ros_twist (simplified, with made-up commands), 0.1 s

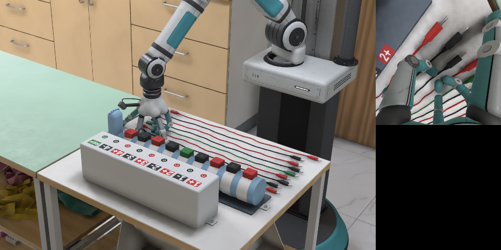R 546 -217 -3, 1 0 -100, -99 15 -1, 17, tips 0 -16 131, 112 -37 130, 10 14 131, -10 14 131, -113 -37 129. Base. Camera 1972 957 1006, -72 -52 -46, -59 81 1

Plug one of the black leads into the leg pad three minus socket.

twist: {linear: {x: 0.001, y: -0.002, z: -0.006}, angular: {x: 0.00, y: 0.00, z: 0.00}}
gripper: {position: 0.007}
thumb: {thumb_x: 0.000, thumb_y: 0.031, thumb_z: -0.023}
index: {index_x: -0.021, index_y: 0.005, index_z: 0.016}
middle: {middle_x: -0.020, middle_y: -0.029, middle_z: -0.023}
ring: {ring_x: 0.020, ring_y: -0.024, ring_z: -0.023}
little: {little_x: 0.029, little_y: 0.010, little_z: 0.025}
cmd_vel: {linear: {x: 0.000, y: 0.000}, angular: {z: 0.00}}
